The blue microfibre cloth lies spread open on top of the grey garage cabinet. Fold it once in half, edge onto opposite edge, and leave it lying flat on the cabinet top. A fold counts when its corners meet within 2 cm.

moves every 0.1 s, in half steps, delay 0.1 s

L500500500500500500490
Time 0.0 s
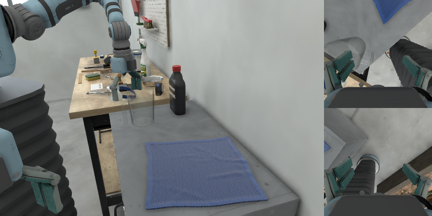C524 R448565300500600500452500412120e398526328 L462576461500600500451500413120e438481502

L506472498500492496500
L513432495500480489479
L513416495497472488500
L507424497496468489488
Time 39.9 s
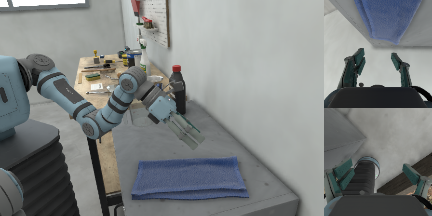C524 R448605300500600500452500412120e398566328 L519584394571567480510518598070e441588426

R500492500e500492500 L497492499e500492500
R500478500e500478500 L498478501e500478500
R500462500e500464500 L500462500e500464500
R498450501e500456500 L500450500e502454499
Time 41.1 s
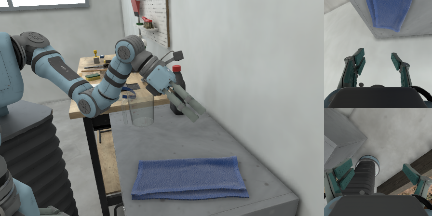C524 R448582300500600500452500412120e398543328 L519561394571567480510518598070e442565425

R500470500e498464501 L498472501e495466504
R500486500 L498486501
hold
hold
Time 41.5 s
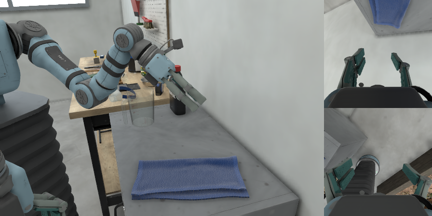C524 R448577300500600500452500412120e398538328 L519556394571567480510518598070e441560426

hold
hold
L494506500500486506503
L487514499501472513504
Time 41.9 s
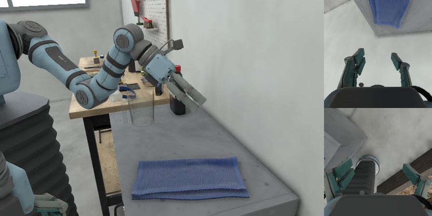C524 R448577300500600500452500412120e398539328 L519556394571568481508518598070e441560424

L484514498501468513500
L481514497501468513500
L481518497500466515500
L484518498500466515505
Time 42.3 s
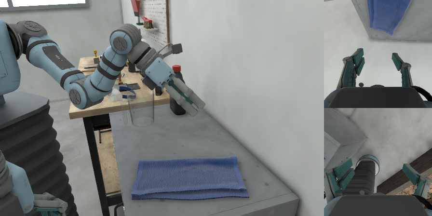C524 R448577300500600500452500412120e398539328 L515560393567575497484518597074e438556417

L485518500498466516500
L485516500497468514500
L483518500497468514500
L485520500495468515505
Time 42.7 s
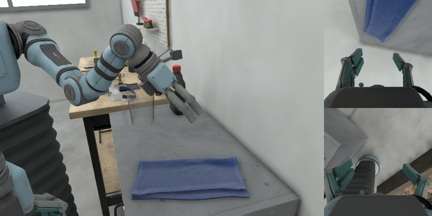C524 R448577300500600500452500412120e398539328 L512564393557581512458516589079e439551413

L486522501493468516500
L486522501493468516500
L486522501492468514500
L484524502491468514504
